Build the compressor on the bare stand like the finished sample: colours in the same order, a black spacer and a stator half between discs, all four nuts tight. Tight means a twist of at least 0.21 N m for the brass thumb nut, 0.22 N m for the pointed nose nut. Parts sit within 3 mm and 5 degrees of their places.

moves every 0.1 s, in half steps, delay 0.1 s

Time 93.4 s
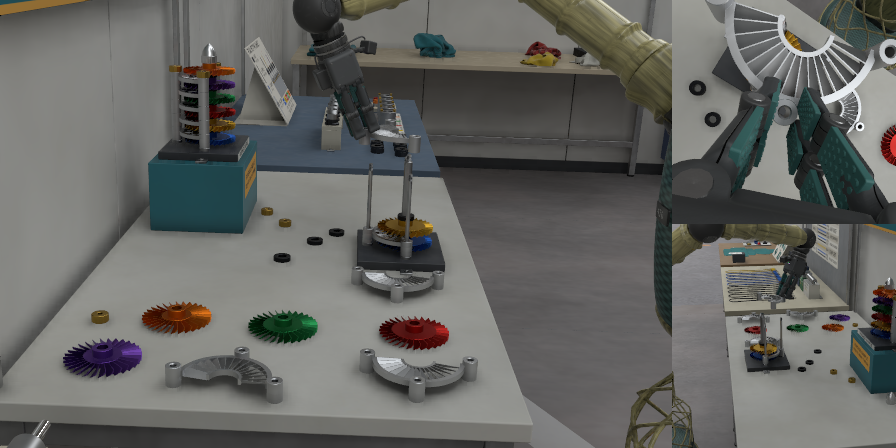C517 R516574646539592510524500403018e593499708

R551534554499530499500
R530548533500520497500
R511544512
R501526499
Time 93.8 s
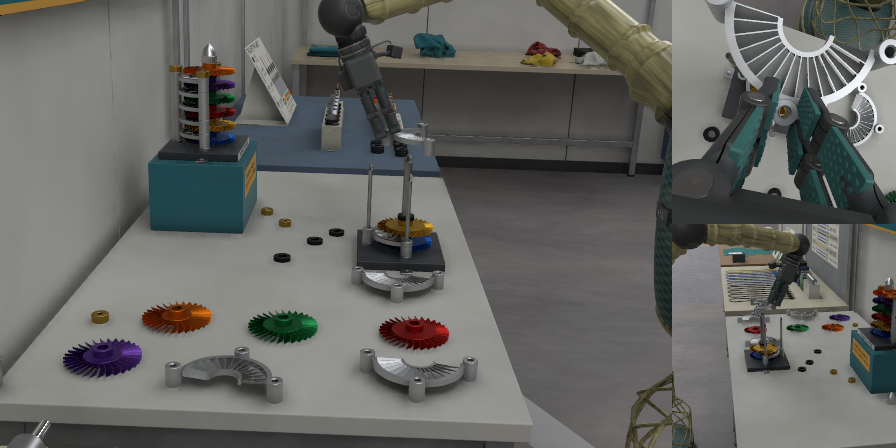C517 R528578660541591499497500400018e605502720

hold
hold
hold
hold
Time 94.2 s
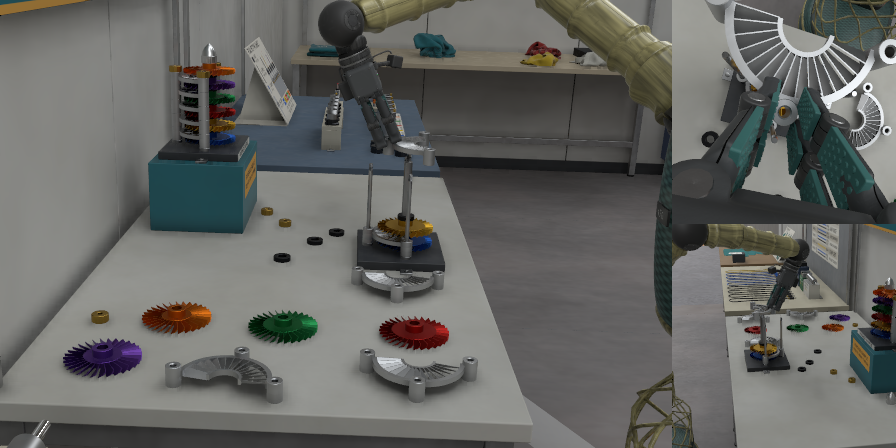C517 R528582660541591499496501400018e605502721

hold
R483504498e486510495
R466510496
R460518493
